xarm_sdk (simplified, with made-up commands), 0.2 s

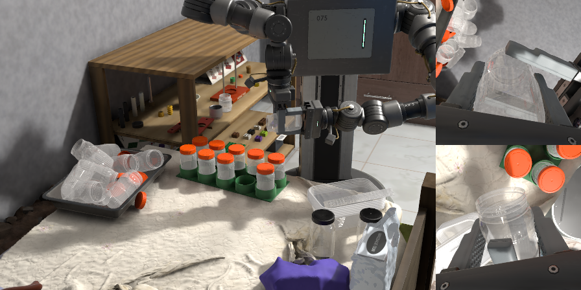R 455 -217 263, 0 1 -100, -99 -17 0, 53. L 453 -214 267, 18 -98 0, 19 4 98, 56. Base. Camera 1943 -280 923, -90 -7 -44, -6 100 -5
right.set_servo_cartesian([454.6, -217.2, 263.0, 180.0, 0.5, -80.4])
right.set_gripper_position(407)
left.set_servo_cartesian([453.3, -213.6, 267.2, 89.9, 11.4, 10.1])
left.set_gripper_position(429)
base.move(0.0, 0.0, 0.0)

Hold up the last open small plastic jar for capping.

right.set_servo_cartesian([454.6, -217.4, 263.0, 180.0, 0.5, -80.5])
right.set_gripper_position(334)
left.set_servo_cartesian([453.4, -213.5, 267.4, 90.0, 11.3, 10.1])
left.set_gripper_position(346)
